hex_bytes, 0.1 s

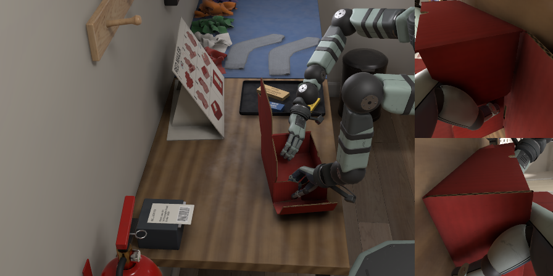R 192 1077 1474, -55 81 -23, 6 -23 -97, 74, tips 13 -4 104, 18 83 105, 3 83 105, -11 83 102. L 191 1081 1277, -67 74 -6, 6 -2 -100, 0, tips 13 -31 103, 17 -41 105, 5 -40 103, -11 -39 101. Base. Camera 1105, -3 57 82, 100 5 0

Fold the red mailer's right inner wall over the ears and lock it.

7FF80D8028197F582215C8008008008008008008008008008008008007DD80083183A7FD83DFFF800800800800800800800800800800800800800800800
